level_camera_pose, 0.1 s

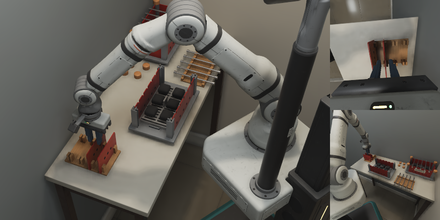R -227 1165 947, 0 100 0, -93 0 37, 22. Base. Camera 1271, 0 73 68, 100 0 0
R443791487500600500407500537022 B500500500

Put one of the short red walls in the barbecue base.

R443797487
